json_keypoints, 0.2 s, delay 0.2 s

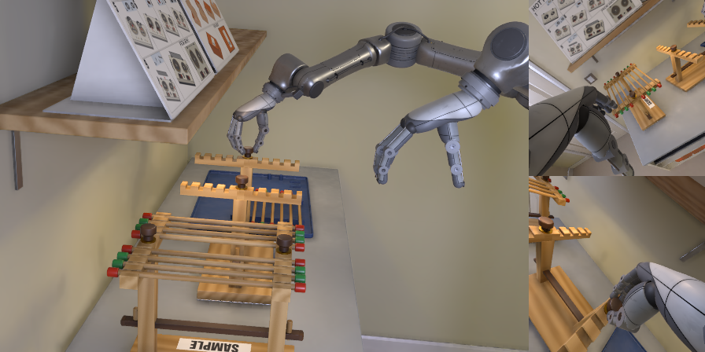R 837 -201 308, -1 0 -100, 94 34 -1, 21, tips 16 32 134, 25 69 135, 6 70 135, -11 67 132. L 518 430 461, 0 0 -100, -100 0 0, 104, tips 9 10 133, 25 -112 135, 6 -113 135, -11 -113 131. Base. Camera 734 1394 755, 3 -95 -31, -100 -6 6
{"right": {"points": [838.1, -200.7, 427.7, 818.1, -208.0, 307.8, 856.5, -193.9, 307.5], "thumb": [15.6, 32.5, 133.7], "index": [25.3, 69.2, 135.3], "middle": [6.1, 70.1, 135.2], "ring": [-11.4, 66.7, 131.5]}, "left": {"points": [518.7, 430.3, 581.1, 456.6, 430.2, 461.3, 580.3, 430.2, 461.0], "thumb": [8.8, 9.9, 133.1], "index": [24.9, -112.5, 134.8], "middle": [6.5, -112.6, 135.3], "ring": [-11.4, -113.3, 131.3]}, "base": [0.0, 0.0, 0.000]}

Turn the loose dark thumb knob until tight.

{"right": {"points": [839.2, -199.5, 427.5, 827.2, -194.3, 307.6, 849.8, -204.8, 307.4], "thumb": [17.9, 59.8, 123.3], "index": [22.3, 51.2, 129.3], "middle": [6.2, 59.3, 131.0], "ring": [-11.4, 64.2, 131.5]}, "left": {"points": [519.6, 431.4, 580.5, 457.5, 431.1, 460.7, 581.2, 431.1, 460.3]}, "base": [0.1, -0.2, 0.000]}
